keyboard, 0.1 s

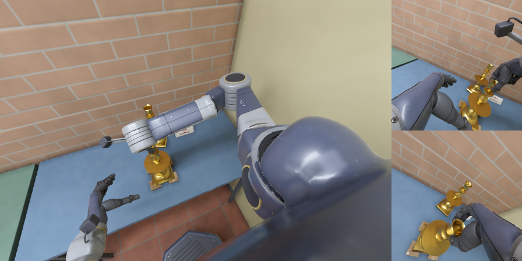R -175 509 338, -1 100 -1, -19 1 98, 27, tips 13 26 124, 24 68 125, 6 68 124, -10 42 56, -22 41 51. L -244 521 183, 43 55 72, 84 6 -54, 96, tips 15 12 123, 21 -106 124, 4 -106 125, -13 -107 122, -28 -104 102. Base. Camera 762, 0 77 64, 100 0 0

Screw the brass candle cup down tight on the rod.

R> f1 e12 x15
